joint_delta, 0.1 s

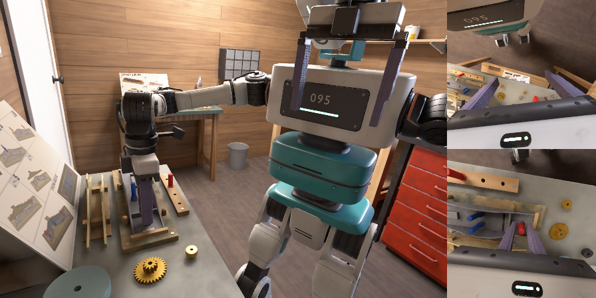R joints 73 45 -68 96 79 -101 72, 489 -240 49, 0 0 -100, 41 91 0, 30. L joints 142 27 -93 104 140 -98 79, 295 75 337, 0 0 -100, 0 100 0, 128. Torso joints 332. Base. Camera 762 204 422, -73 -58 -36, -64 76 6

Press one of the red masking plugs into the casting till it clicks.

R502499500499501498500505 L500500500501500501500500 B500500500
